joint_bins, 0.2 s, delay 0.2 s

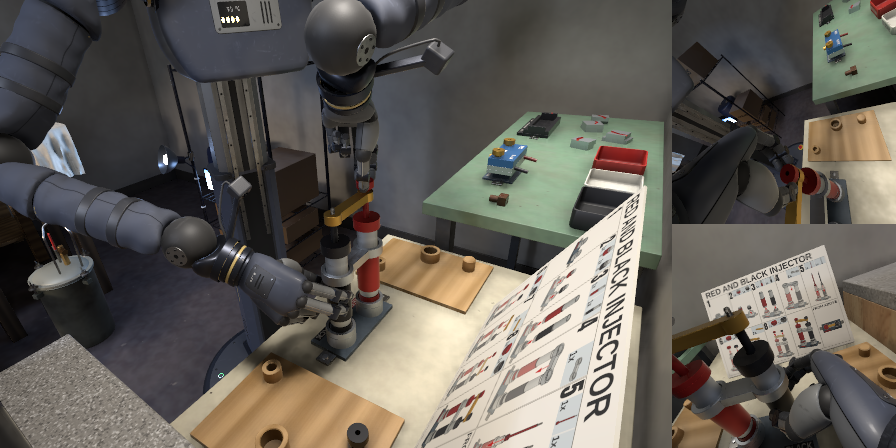R joints 19 40 -60 95 41 -10 64, 462 -41 105, -3 82 -57, 100 4 0, 30, tips 15 25 124, 24 70 125, 6 70 125, -10 43 56, -22 42 51. L joints 87 7 -104 80 111 -105 -142, 427 40 259, 1 1 -100, 82 -58 0, 23, tips 15 -27 124, 24 -66 125, 5 -65 125, -10 -43 56, -22 -41 51. Torso joints 838. Base. Camera 883 -253 475, -78 41 -47, 49 87 -6

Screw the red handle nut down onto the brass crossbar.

128 128 128 128 128 128 128 40 128 128 128 128 128 128 128 128 128 128 128 128 128 128 128 122 153 138 142 137 164 193 84 128 128 128 128 128 128 129 128 128 128 130 131 128 129 131 128 128 128 128
